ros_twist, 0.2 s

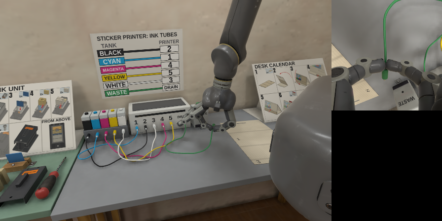R 448 -218 75, 17 1 -99, 91 40 16, 0, tips 0 -15 158, 30 121 161, 0 8 161, -30 117 163. Base. Camera 122 332 405, 67 -64 -36, -71 -71 -6

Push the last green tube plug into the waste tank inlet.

twist: {linear: {x: 0.094, y: -0.118, z: -0.009}, angular: {x: 0.03, y: -0.28, z: 1.07}}
gripper: {position: 0.000}
thumb: {thumb_x: 0.000, thumb_y: 0.000, thumb_z: 0.000}
index: {index_x: 0.000, index_y: 0.000, index_z: 0.000}
middle: {middle_x: 0.000, middle_y: 0.000, middle_z: 0.000}
ring: {ring_x: 0.000, ring_y: 0.000, ring_z: 0.000}
cmd_vel: {linear: {x: 0.000, y: 0.000}, angular: {z: 0.00}}
